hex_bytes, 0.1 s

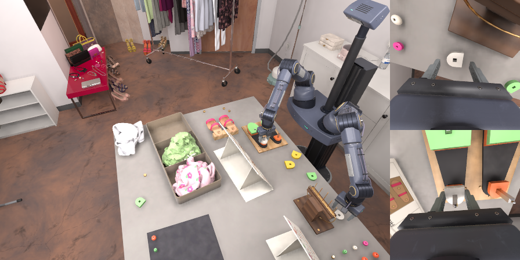R 392 1176 1032, 0 100 0, 95 0 30, 46. L 685 1186 517, 1 100 0, -56 0 83, 72. Base. Camera 1241, -5 71 70, 100 7 0

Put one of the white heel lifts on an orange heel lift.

800800800800800800AB97EF7FC89B80080080057F800800800
